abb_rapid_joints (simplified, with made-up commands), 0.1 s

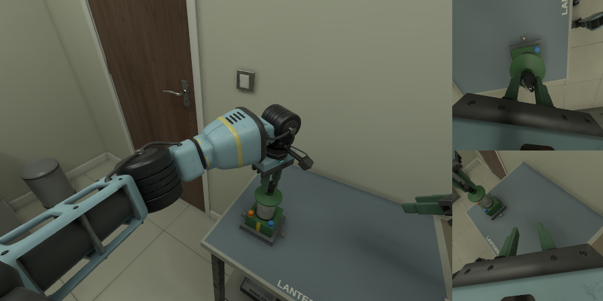R joints 78 62 -57 105 -98 61 -3, 553 -277 265, 49 44 -75, 66 -75 0, 38. L joints 92 3 -70 52 -112 97 -84, 591 41 187, 0 0 -100, -77 64 0, 28. Torso joints 488. Base. Camera 135 27 628, 77 25 -58, 31 -95 0
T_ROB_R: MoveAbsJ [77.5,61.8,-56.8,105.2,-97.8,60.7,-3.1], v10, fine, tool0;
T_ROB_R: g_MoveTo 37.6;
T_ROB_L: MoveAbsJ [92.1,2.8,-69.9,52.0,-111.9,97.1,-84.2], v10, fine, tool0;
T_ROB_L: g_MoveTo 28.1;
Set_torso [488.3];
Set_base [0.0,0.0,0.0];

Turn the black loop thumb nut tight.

T_ROB_R: MoveAbsJ [77.2,61.8,-56.9,105.1,-97.8,60.5,-3.2], v20, fine, tool0;
T_ROB_L: MoveAbsJ [92.0,2.7,-70.4,51.6,-111.1,97.1,-111.2], v20, fine, tool0;
T_ROB_L: g_MoveTo 19.3;
Set_torso [489.3];
